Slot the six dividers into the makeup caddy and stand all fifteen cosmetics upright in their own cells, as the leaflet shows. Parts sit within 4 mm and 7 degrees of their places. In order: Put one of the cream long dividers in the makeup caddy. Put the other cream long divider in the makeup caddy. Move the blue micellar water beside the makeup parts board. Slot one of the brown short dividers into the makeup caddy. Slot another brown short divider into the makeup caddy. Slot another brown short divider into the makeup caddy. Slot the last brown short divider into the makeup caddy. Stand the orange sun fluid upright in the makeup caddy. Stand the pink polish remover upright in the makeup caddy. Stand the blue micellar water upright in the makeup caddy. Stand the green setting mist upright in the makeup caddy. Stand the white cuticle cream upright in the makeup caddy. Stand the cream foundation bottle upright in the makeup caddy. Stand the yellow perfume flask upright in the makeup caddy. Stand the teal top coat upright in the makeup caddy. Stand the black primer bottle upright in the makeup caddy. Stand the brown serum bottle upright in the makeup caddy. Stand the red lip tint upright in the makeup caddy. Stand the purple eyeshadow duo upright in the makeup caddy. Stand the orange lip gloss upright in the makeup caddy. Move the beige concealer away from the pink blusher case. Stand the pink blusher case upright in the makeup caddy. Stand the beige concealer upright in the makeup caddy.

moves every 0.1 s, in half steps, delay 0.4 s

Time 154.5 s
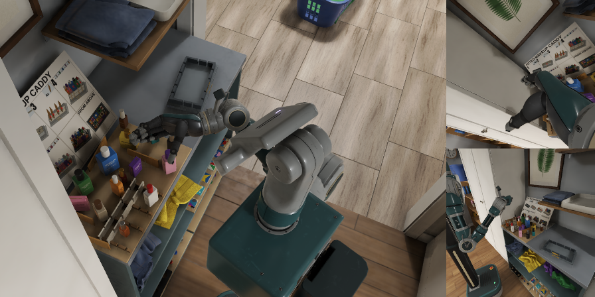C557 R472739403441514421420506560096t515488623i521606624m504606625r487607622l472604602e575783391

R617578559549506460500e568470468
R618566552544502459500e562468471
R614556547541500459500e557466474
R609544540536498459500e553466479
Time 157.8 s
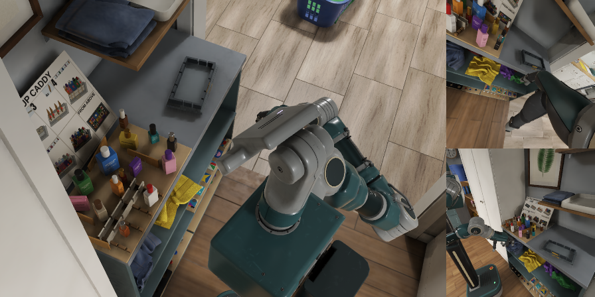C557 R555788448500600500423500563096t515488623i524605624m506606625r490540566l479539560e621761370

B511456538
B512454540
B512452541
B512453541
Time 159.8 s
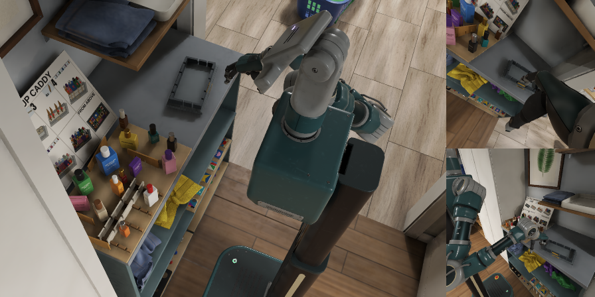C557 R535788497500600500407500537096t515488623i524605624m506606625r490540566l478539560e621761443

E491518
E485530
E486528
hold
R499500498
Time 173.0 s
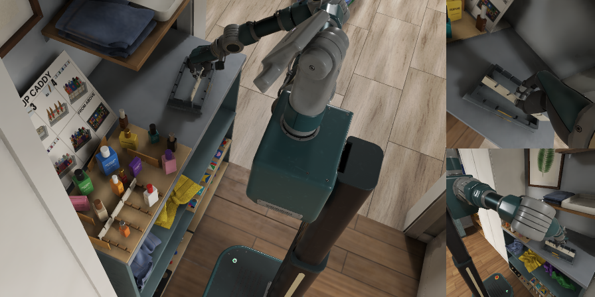C557 R499810526501600502403500526000t515539625i523554625m506554626r490542559l478540554e586712504

hold
R503500493503496500500
R501500492506494501500
R501502492506494501500
R500504490504494502500
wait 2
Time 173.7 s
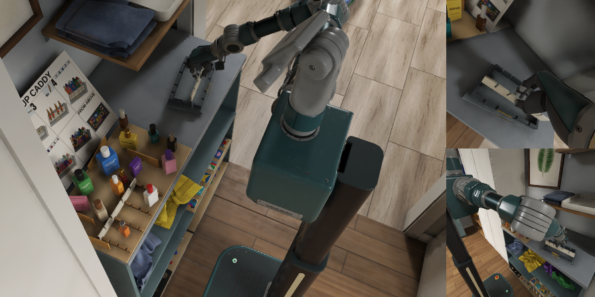C557 R499810526501600503403500525000t515539625i523554625m506554626r490542559l478540554e586712504

hold
hold
hold
hold
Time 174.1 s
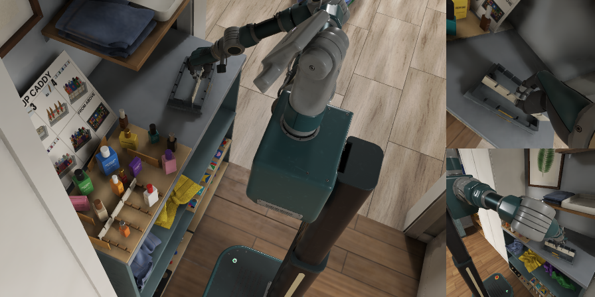C557 R499811525500600505402499522000t515539625i523554625m506554626r490542559l478540554e586713504

R500498497502498499500
hold
R499504496
R501508494
R501512494
R501512494
R501512494
R501512494
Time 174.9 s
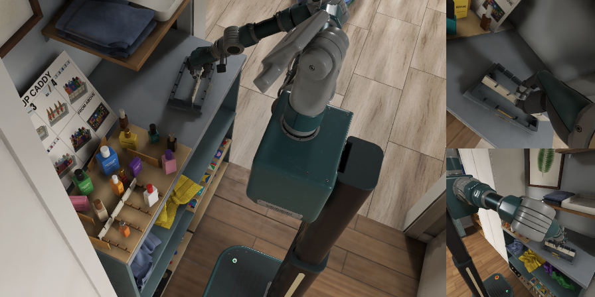C557 R499811525500600505402499521000t515539625i523554625m506554626r490542559l478540554e586713504

R502516496
R502518496t500507498i500497499
R501516494
R501510494
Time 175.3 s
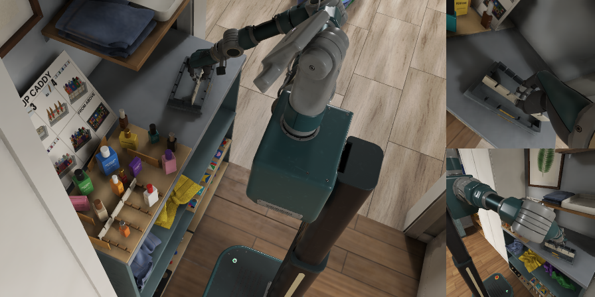C557 R499814525500600505402499521000t515539625i523554625m506554626r490542559l478540554e585716504

hold
hold
Rt500505498i499498499
R501498494t500502500i500499500m500499500
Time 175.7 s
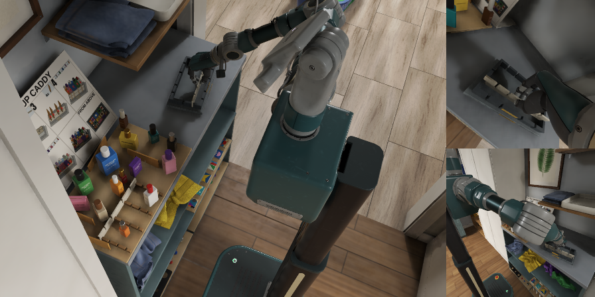C557 R499817525500600505402499521000t515539625i524554625m506554626r490542559l478540554e584718504

R501496494t500499500i500501500m500501500
R503492493t500499500i500501500m500502500
R501478492t500498500i500502500m500502500
R500458490t500498500i500503500m500503500
R493436480501502502500t500495500i500506500m500506500r500500501l500500501
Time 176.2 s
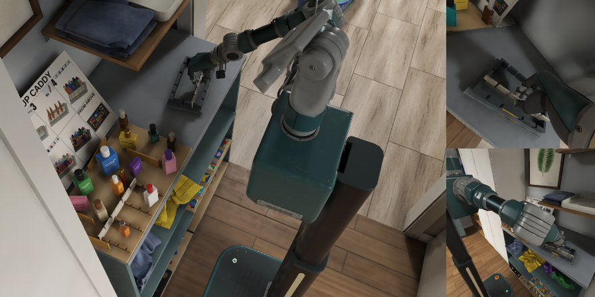C557 R499818525500600505402499521002t515538625i524555626m506554626r490542559l478540554e584718504

R487422465t500495500m500506500r500500502l500499502
R478420442503502500500i500504500l501498503
R468426425503504500500m500502500r500500502l501499503
R460442411504504502500m500501499r500500502l501499503
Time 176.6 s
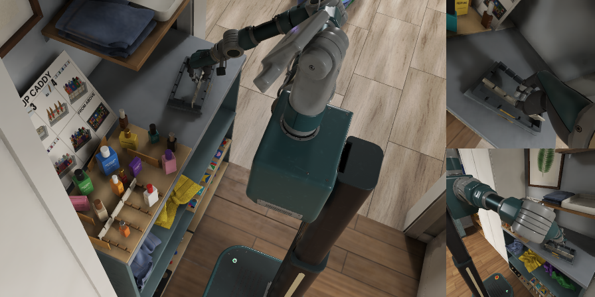C557 R498812525500600505402499521006t515536625i524557626m506557626r490542559l478540554e586715504

R457458403504504502500m500500499l500500502
R455474397502504503500r500500502l500500502
R454482395501504502500r500500502e465546506
R452490394504504502500
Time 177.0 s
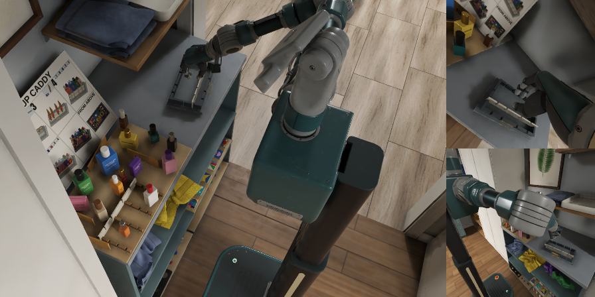C557 R493796513499600507403498523016t515532625i524562626m506562626r490542561l479539557e588708504

R451494392504506502500r500499501
R453500391503506500500r500499501
R452500394504504502500
R452500394504504502500r500499501
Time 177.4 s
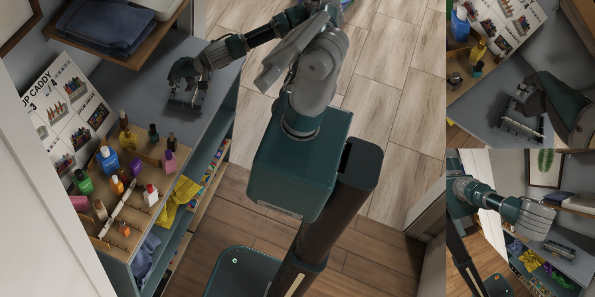C557 R482791490498599510404495527016t515531625i524562626m506562625r490542564l479539559e581718505

R452500394504504502500
R452498394504504502500
R452500394504506502500e401572448
R452500394506506501500e398562441
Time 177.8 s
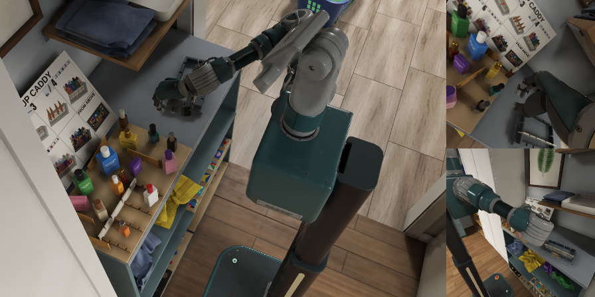C557 R473791470497599512405493530016t515531625i524562626m506562625r490541565l479539559e570732503

R452500394506504501500e401556431
R452500394504504502500e405548423
R452500394504506502500e408540418
R452502394504506502500e412532413
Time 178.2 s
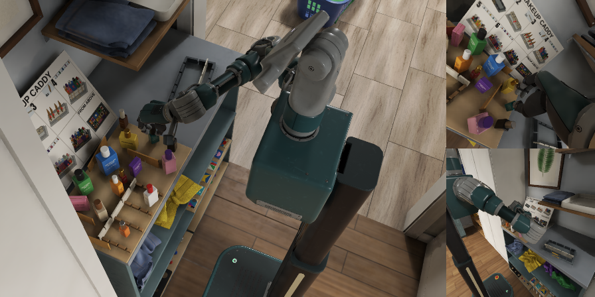C557 R463791449496599515406491533016t515531625i524562626m506562625r490540566l479539559e550750493

R454510395504504502500e421526409
R454524400504504502500e434522409
R458538405503504500500e448518412
R468554425503504500500e469518426
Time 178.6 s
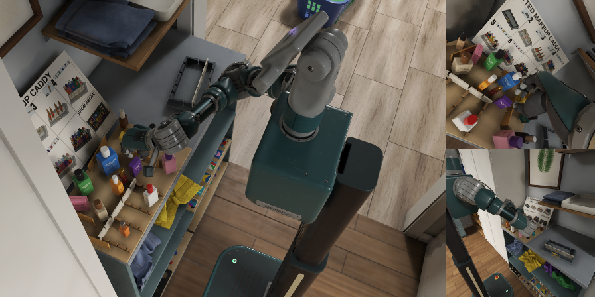C557 R452791427495598518408489536016t515531625i524562626m506562625r490540566l479539559e529760477

R478564446e487518448
R490560473
R496544488
R500524497
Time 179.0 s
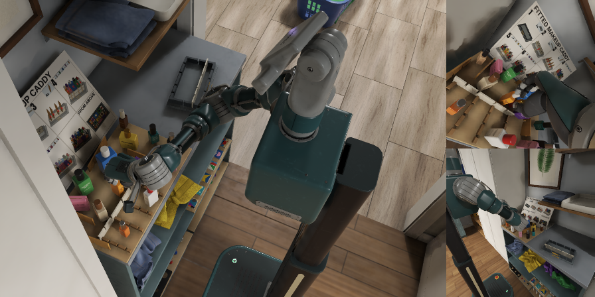C557 R442799406496598521409487539016t515531625i524562626m506562625r490540566l479539559e513766454

hold
hold
hold
hold
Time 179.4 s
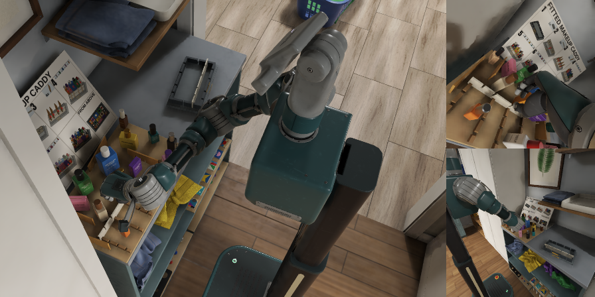C557 R441808402496598522409487540016t515531625i524562626m506562625r490540566l479539559e514768450

hold
R502500499
hold
R502500499
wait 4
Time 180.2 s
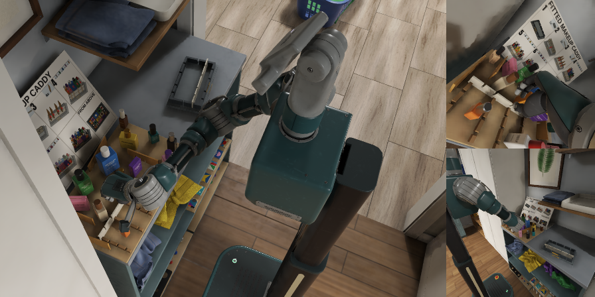C557 R441809402495598521409487539016t515531625i524562626m506562625r490540566l479539559e514768450

hold
R500510497501500502500
R502522496
R502538496501500502500
R502548496
R500544497
R500528497
R502514499
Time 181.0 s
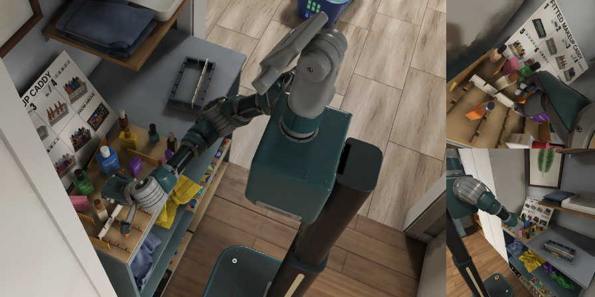C557 R441813402494597522409486539016t515531625i524562626m506562625r490540566l479539559e515770449

hold
hold
hold
Rt500507499i500494500m500495500
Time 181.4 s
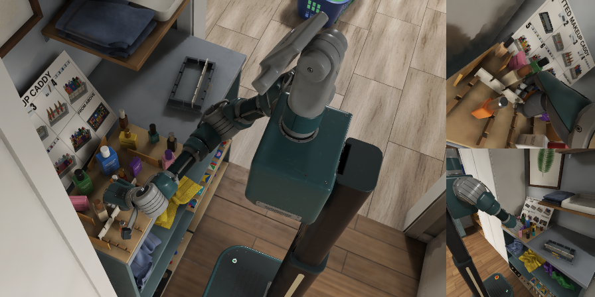C557 R441820402494597522409486539016t515531625i524562626m506562625r490540566l479539559e517771448

hold
Ri500494500m500495500
Rt500504500i500494500m500495500
Rt500503500i500494500m500495500
Rt500503500i499498499m500495500
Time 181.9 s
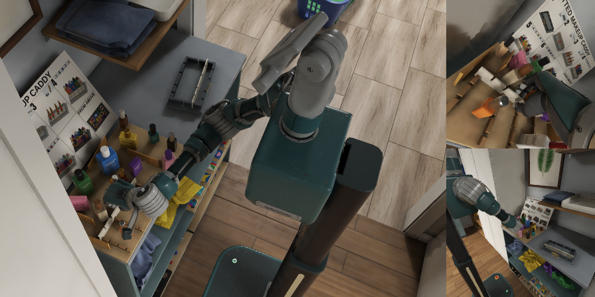C557 R441820402494597522409486539011t515534625i524560626m506560625r490540566l479539559e517771448

Rt500502499i499497498m500499499
R502498496t501506498i498496498m500498498r500501498l500501498
R502494496r500500497e495494504
R502486496i499495499l501500497e494492505
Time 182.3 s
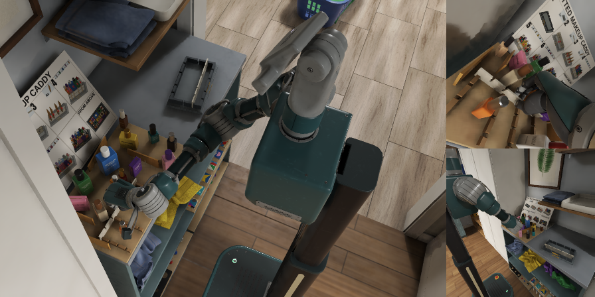C557 R441820402494597522409486539002t515538625i525554627m506555626r490540566l479539559e517771448

R502480499m500497499r500500497l501500498e494494505
R502478499r500500497l500500498e495496504
R502482499t500505498l500500498e495496504
hold
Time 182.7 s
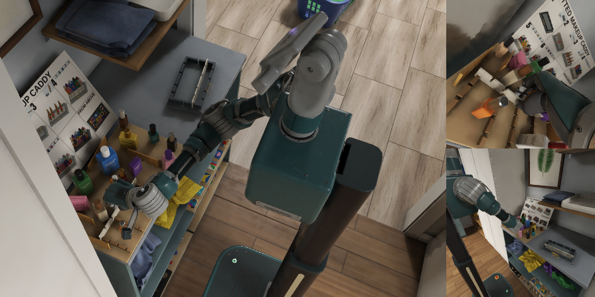C557 R441819402494597522409486539001t515539624i524555626m506555625r490540563l479540557e516770448

Rr499501498l500501498
hold
R502498499
R502490499
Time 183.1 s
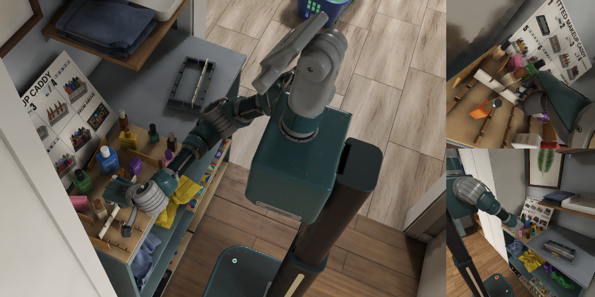C557 R441816402494597522409486539001t515539624i524554626m507555625r491540561l479540555e516770449

R502474499
R504454505
R507436513
R514424529
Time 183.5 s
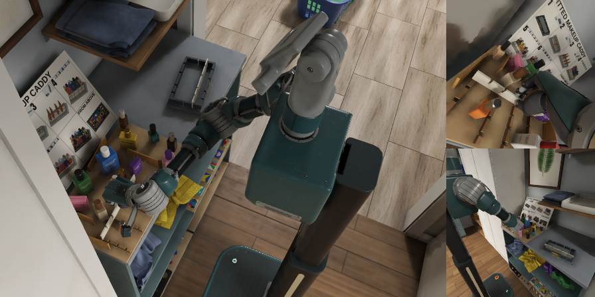C557 R441815402494597522409486539001t515538624i524553626m507555625r490541559l478541553e516770449

R522420551500498500500e504474556
R529428570e518470576
R534442584499496498500
R539458591499496498500
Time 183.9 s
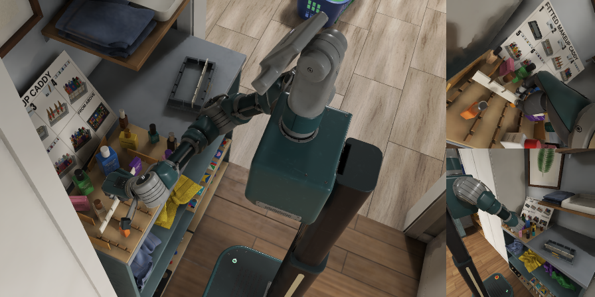C557 R442805404494597522409486539001t515538624i524553626m507555625r490541559l478541553e515768451

R540470597499496498500
R542480598499496498500e572466586
R541488601499496498500e579458586
R541494601499496498500e586452578
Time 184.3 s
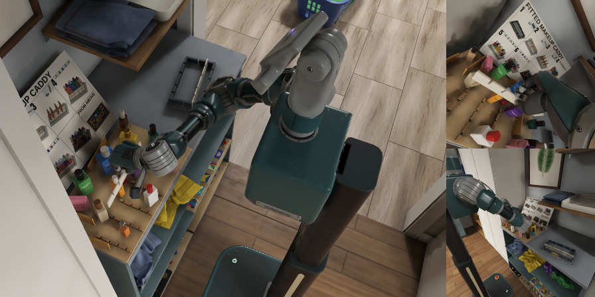C557 R447791420494598521408486537001t515538624i524553626m507555625r490541559l478541553e519763465

R541498601499496498500e593448571
R541498601499496498500e595442562
R541498601499496498500e596434557
R540498599i500498499r500501500e592428549
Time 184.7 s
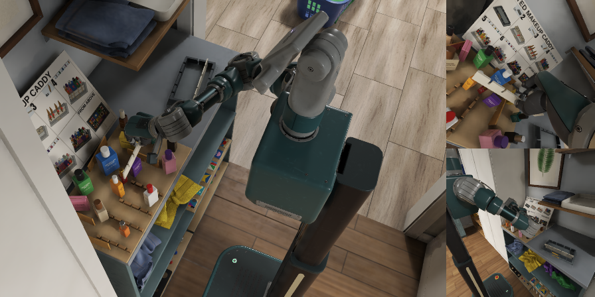C557 R456788441494598520407488535001t515538624i524553626m507555625r490541559l478541553e534756483

R541500601499496498500
R541500601499496498500
R541498601500496500500
R541498601500496500500
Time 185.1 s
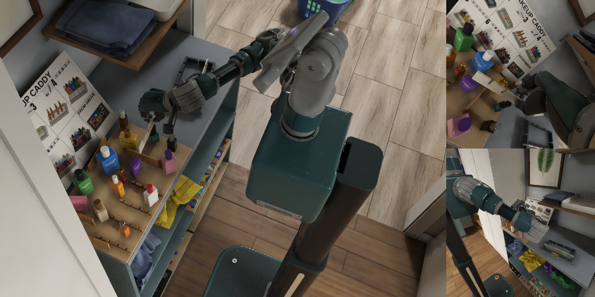C557 R464787463495598518406489532001t515538624i524553626m507555625r490541559l478541553e553745497

R541498601499496498500
R541502601499496498500
R541504601497496500500
R541508601
